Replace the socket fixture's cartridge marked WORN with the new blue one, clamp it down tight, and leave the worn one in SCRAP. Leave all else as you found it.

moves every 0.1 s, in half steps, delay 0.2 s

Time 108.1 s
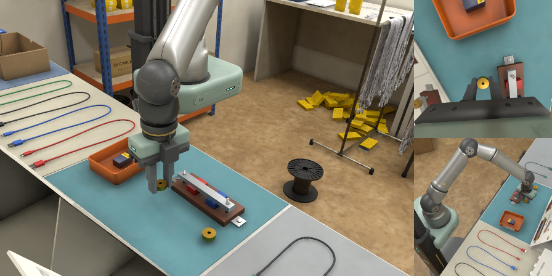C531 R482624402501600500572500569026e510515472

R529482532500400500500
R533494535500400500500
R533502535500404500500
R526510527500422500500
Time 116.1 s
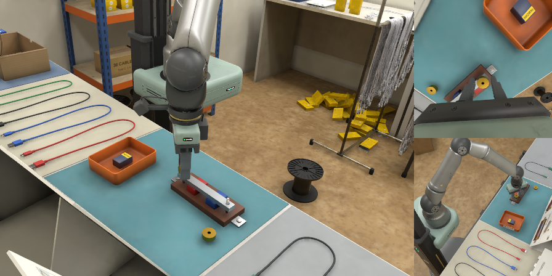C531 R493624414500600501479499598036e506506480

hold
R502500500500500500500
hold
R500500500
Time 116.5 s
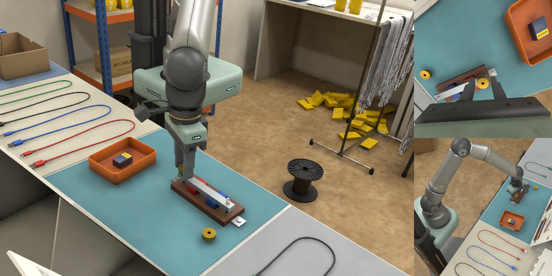C531 R493624414500600500456500590036e503505481

hold
R500500500500508500482
R500500500500520500500
R500500500500546500500
R500500500500580500500e533508502
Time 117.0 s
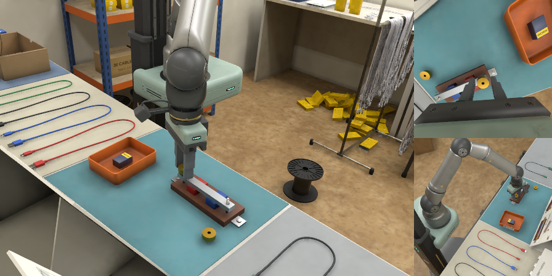C531 R493624414500600500459500591030e503505481

R500500500500600500500
R500500500500606500500
R500500500500606500490
R500500500500606500500e541514500
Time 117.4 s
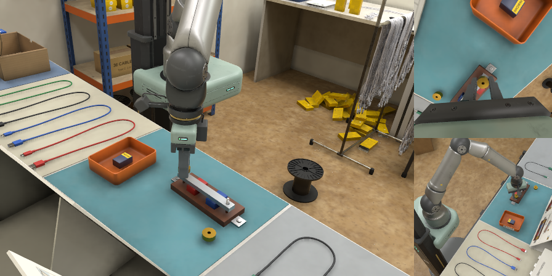C531 R493624414500600500513500599025e509506481

R500500500500606500500
R500500500500606500500
R500500500500606500500
R500500500500606500500e543522500
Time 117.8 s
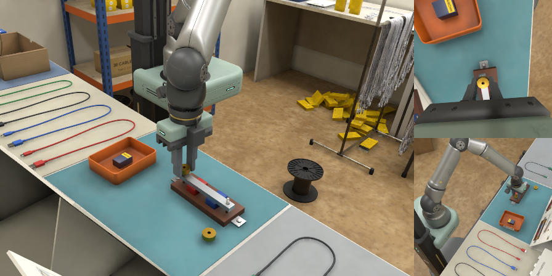C531 R493624414500600500582500558025e518509481

R500500500500606500500
R500500500500606500500
R500500500500606500500
R500500500500606500500e541530500
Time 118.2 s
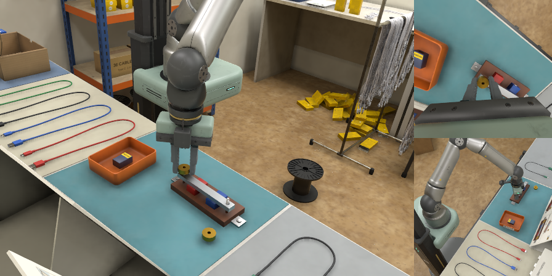C531 R493624414500600500598500479025e526514481

R500500500500606500500
R500500500500608500500
R500500500500606500500e535534498
R500500500500606500500
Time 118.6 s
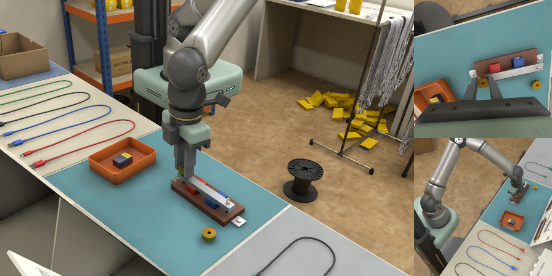C531 R493624414500600500551500414025e535520480

R500500500500606500500
R500500500500606500500e532536497
R500500500500608500500
R500500500500608500500
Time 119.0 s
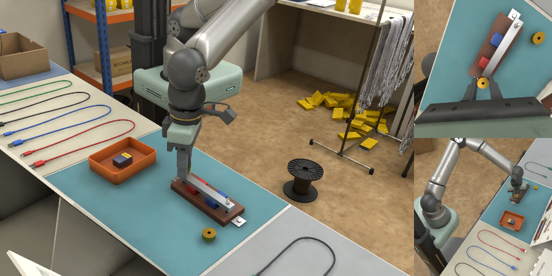C531 R493624414500600500471500404025e542527480

R500500500500606502500e525538498
R500500500500606500500
R500500500500606500500e519536496
R500500500502606500500
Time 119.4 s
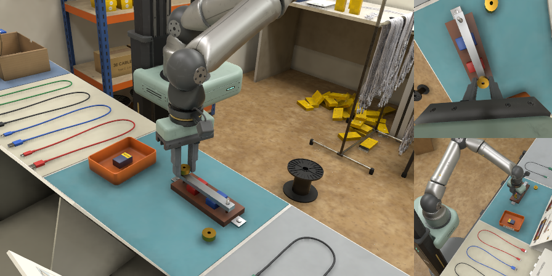C531 R493624414500600500410500457025e548535479

R500500500502596500500
R500500500500578500500e513524499
R500500500500552500500
R500500500500522500500
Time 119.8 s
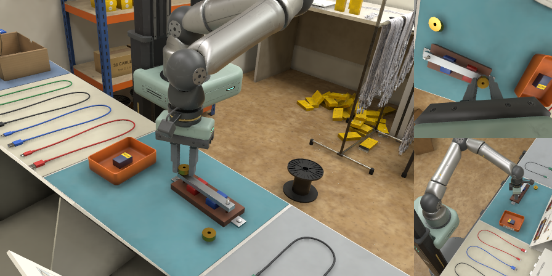C531 R493624414500600501406500534025e551542478

hold
hold
R500500500500486500511
R500500500500468500500
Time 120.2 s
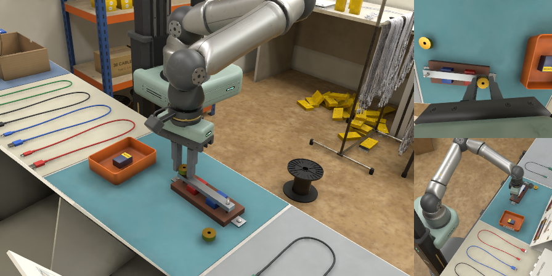C531 R493624414500600501416500555025e552544478

R500500500500436502500
R500500502500406500500e491476504
R500500502500394500500
R500500500500392500500
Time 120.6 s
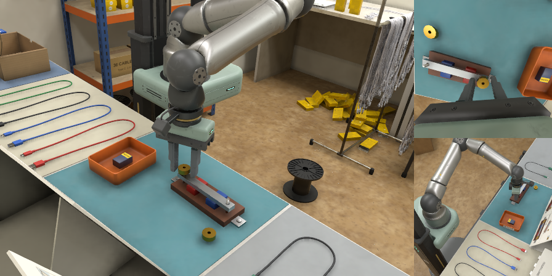C531 R494624414500600501405500530036e551541479

R500500500500392500500e481468504
R500500500500394500500
R500500500500394500500e477468503
R500498500500392500500
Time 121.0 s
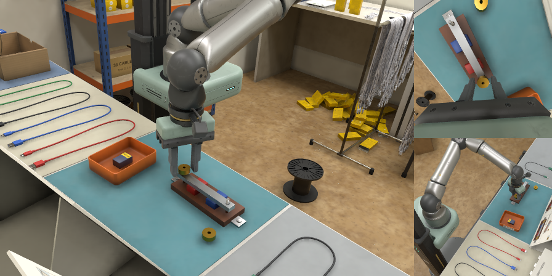C531 R493624414499600500413500450036e548535479

R500500500500392500500e473466502
R500500500500392500500
R498500500500392500500
R500498500500392500500e467470500
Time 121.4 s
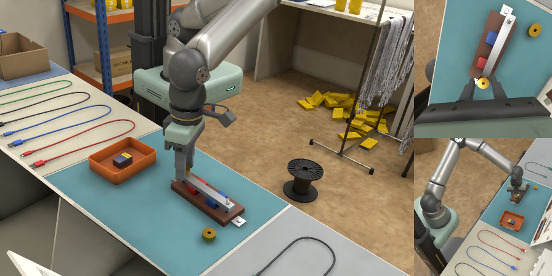C531 R494624414499600500479500402036e542527480

R500498500500394500500
R502500500500394500500
R500500500500394500500e463474499
R500500500500392500500
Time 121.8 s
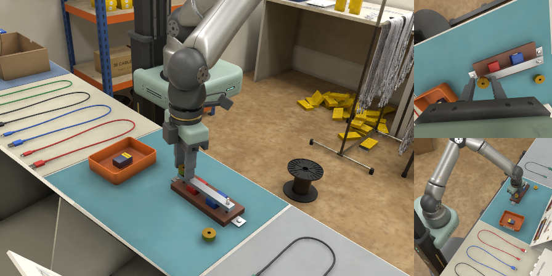C531 R494624414500600499558500419036e534519481

R500500500500392500500
R498498500500394500500
R500500500500392500500e466482498
R500500500500392500500
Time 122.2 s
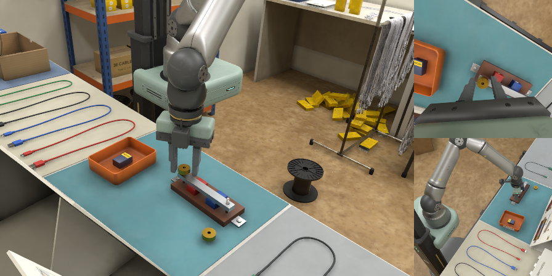C531 R493624414500600499599500488036e525513481

R502500500500394500500
R500500500500394500500
R500500500500392500500
R500498500500392500500e467490500
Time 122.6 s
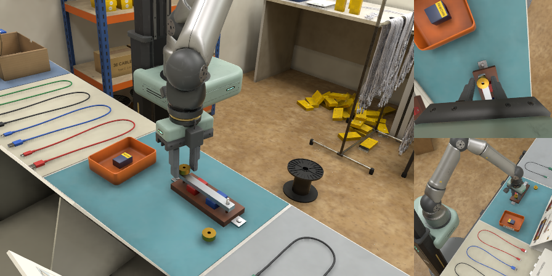C531 R494624414501600500576500565036e517509481

R500498500500394500500
R500500500500398500500
R498500500500412500500
R500500500500432500500
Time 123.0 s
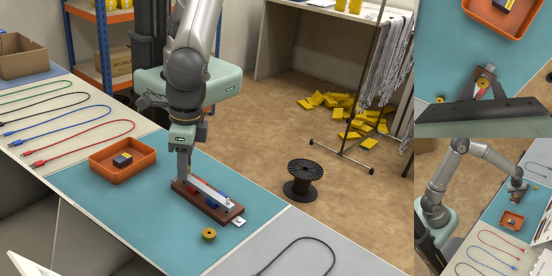C531 R494624414501600501502499600036e509506481

R502500500498464500500
R500500500498490500500
hold
hold
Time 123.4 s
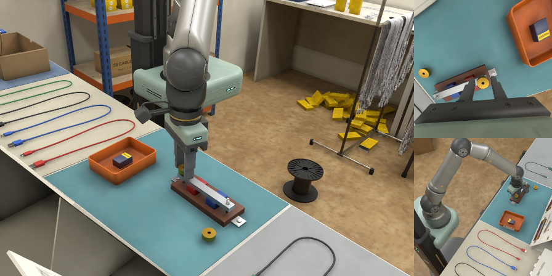C531 R493624414500600500453500588036e503505481

R500500500500514500482
R500500500500532500500
R500500500502564500500e527506498
R500500500502592500500
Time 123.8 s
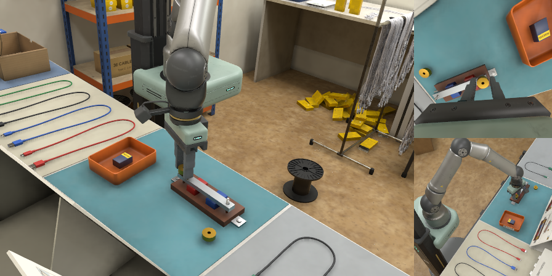C531 R493624414500600500456500590025e503505481

R500500500500604500500
R500500500500606500490
R500500500500608500500e543514502
R500500500500608500500
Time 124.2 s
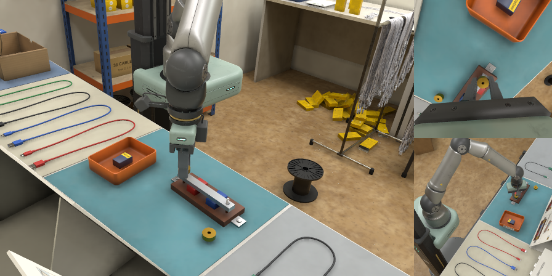C531 R494624414501600500518500598025e510507480

R500500500500606500500
R500500500500606500500
R500500500500606500500e543522500
R500500500500606500500
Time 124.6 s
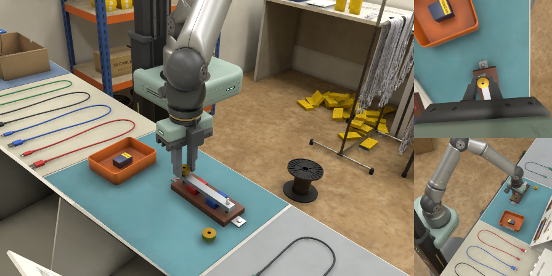C531 R493624414501600500585500553025e518510481

R500500500500606500500
R500500500500606500500
R500500500500608500500e542530498
R500500500500606500500
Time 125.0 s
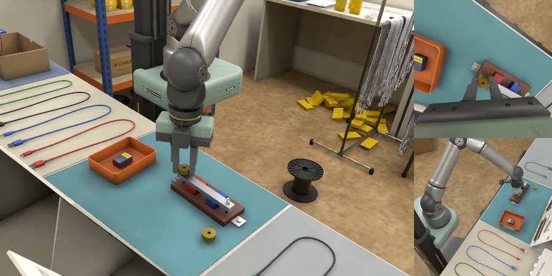C531 R493624414500600499597500474025e527514481

R500500500500606500500
R500500500500606500500e537534499
R500500500500606500500
R500500500500606500500
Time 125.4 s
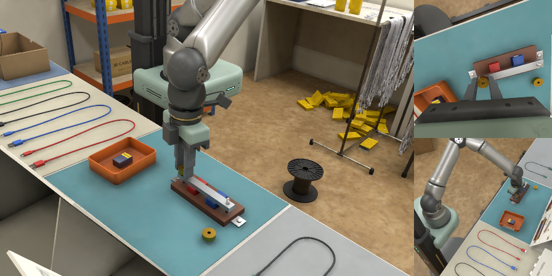C531 R493624414500600499546500411025e536521480

R500500500500606500500e532538497
R500500500500606500500
R500500500500608500500
R500500500500608500500e526536496
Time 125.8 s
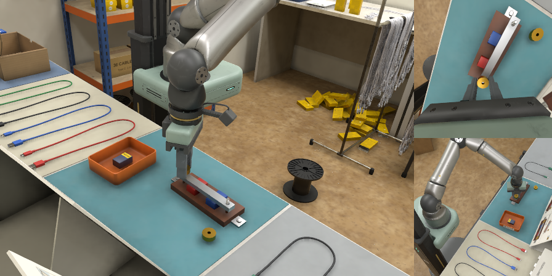C531 R493624414499600500466500406025e543528480

R500500500500606500500
R500500500500606500500
R500502500500606500500e519536496
R500502500500604500500
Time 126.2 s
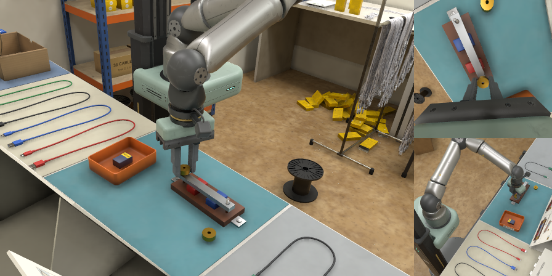C531 R493624414500600500408500462025e549536479

R500502500500588500500
R500500500500566500500e509522498
R500500500500536500500
hold
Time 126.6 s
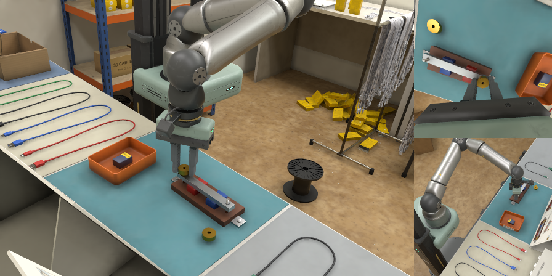C531 R493624414500600500407500536025e552542479

R500500500500502500500
hold
hold
R500500500500486500511
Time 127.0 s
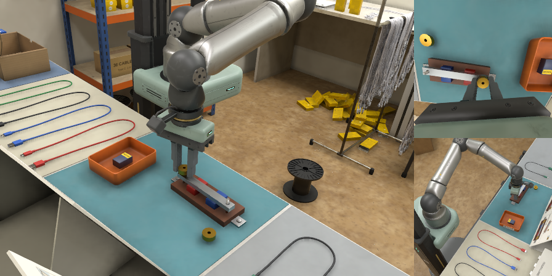C531 R493624414500600500414500551025e553544478

R500500500500468500500
R500500500500436500500
R500500500500408500500e489476502
R500500500500396500500
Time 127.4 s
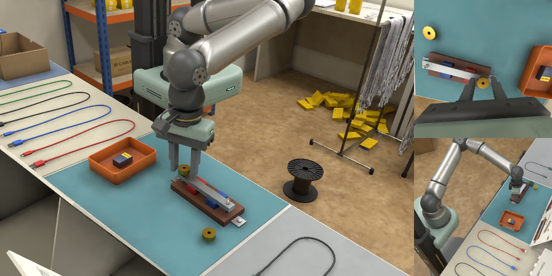C531 R493624414500600500406500534036e552543479

R502502500500394500500
R498500500500394500500e481470504
R498498500500392500500
R500498500500392500500
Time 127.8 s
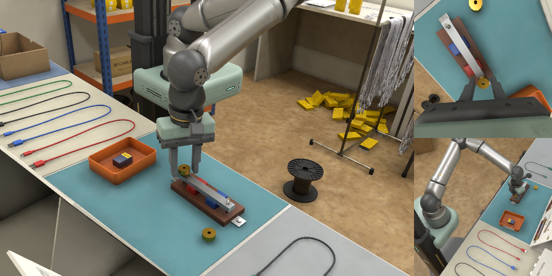C531 R494624414500600500410500457036e549536479

R500498500500394500500e479468503
R502500500500394500500
R500502500500394500500
R498500500500394500500e469468501
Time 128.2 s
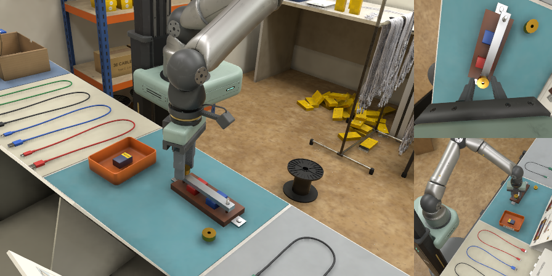C531 R493624414499600500472500404036e544529480

R500498500500394500500
R502498500500394500500
R500500502500394500500e467472502
R500500500500394500500
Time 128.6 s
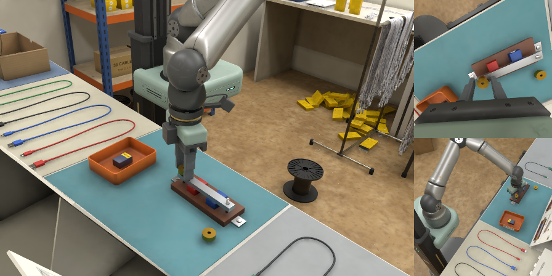C531 R494624414500600500551500414036e537521480

R500500500500394500500
R500500500500394500500
R500500500500394500500e465478500
R500500500500394500500
